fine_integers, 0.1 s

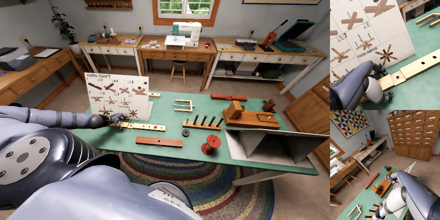R 489 -278 469, 42 68 -59, 73 -64 -22, 96, tips 15 -12 123, 21 106 124, 4 106 125, -13 107 122, -28 104 102. L 342 463 17, 9 -24 -97, -93 -37 0, 48, tips 15 -15 124, 23 -78 126, 7 -78 125, -10 -40 66, -22 -39 60. Base. Head 28 50. Camera 117 35 654, 56 30 -77, 47 -88 0
48860,-27810,46884,-22403,-8683,-9690,9600,1493,-1201,12307,2112,10563,12425,394,10631,12533,-1255,10666,12163,-2815,10435,10224,34192,46273,1656,24674,-16717,3192,4764,1484,-1521,12440,2331,-7803,12593,657,-7767,12459,-966,-4025,6624,-2151,-3933,6014,0,0,0,4872,8790

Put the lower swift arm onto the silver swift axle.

48927,-27748,46860,-22410,-8682,-9681,9600,1492,-1200,12307,2112,10562,12425,393,10631,12533,-1256,10666,12164,-2816,10434,10224,34149,46271,1502,24647,-16681,3159,4593,1492,-1769,12438,2330,-7563,12594,657,-7658,12557,-966,-4026,6633,-2135,-3934,6022,-1,0,0,4872,8790
